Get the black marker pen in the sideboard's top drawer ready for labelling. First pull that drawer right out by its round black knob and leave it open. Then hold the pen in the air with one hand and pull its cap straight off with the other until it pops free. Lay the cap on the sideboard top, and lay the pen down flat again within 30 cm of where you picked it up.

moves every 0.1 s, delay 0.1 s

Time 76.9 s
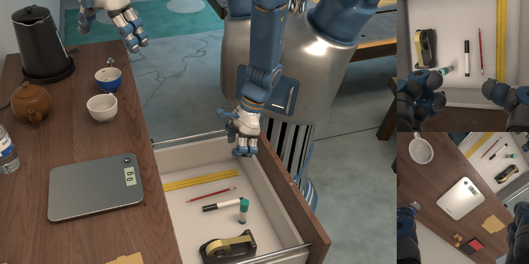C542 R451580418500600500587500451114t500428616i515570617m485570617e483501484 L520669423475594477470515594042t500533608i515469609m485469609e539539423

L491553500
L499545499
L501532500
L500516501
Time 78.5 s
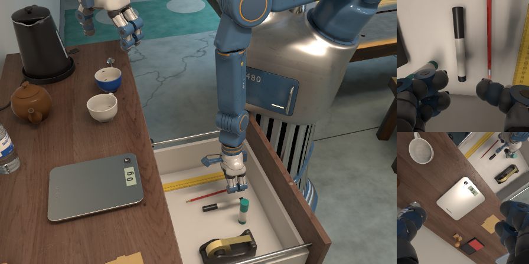C542 R451580418500600500587500451083t500446616i515552617m485552617e483501484 L522706422504599483474517595029t500526608i515475609m485474609e523574443

Rt500511500i500488500m500488500 L502530494t500498499i500502499m500502499
Rt500512500i500488500m500488500 L501527496t500501501i500500501m500501501
Rt500512500i500488500m500488500 L502521497
Rt500512500i500488500m500488500 L501515498
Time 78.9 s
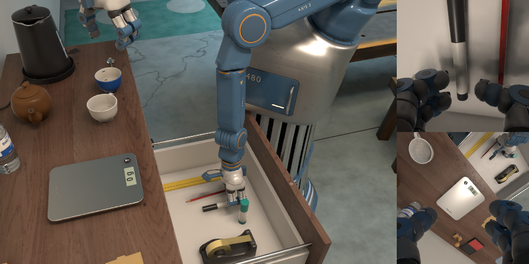C542 R451580418500600500587500451056t500460616i515538618m485538618e483501484 L522719419505598483474518595027t500525607i515476609m485475609e525588445

Rt500503499i500497499m500497499 L500510498
Rt500509497i500492498m500492498 L501507499
Rt500504500i500496500m500496500
Rt500507498i500495499m500495499 L500501500
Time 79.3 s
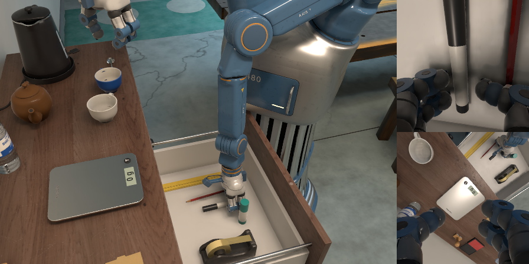C542 R451580418500600500587500451036t500470615i515529617m485529617e483501484 L523723419505598483474518595027t500525608i515476610m485475610e527594446

Rt500500501i500500501m500500501 L500501500i500500499
Rt500502500i500498500m500498500
Rt500499501i500500501m500500501 Lt500498501i500504500m500503500
Rt500503499i500497499m500497499 L500501500t500496500i500505500m500505500
Rt500499501i500500501m500500501 L500502500t500495500i500505500m500505500
Ri500501500m500501500 Lt500495501i500505500m500506500
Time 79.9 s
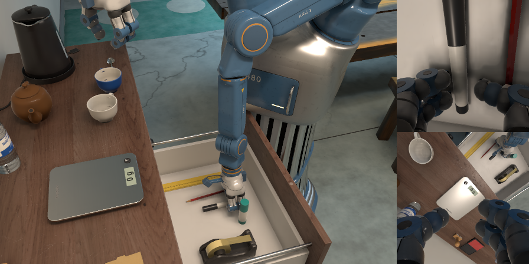C542 R451580418500600500587500451032t500472615i515527617m485527617e483501484 L523723419505598483474517595023t500523608i515478610m485477610e527594445

Ri500501500m500501500 Lt500496501i500505500m500506500
Lt500496501i500505500m500506500
Lt500500501i500501499m500502499
Lt500499499i500501498
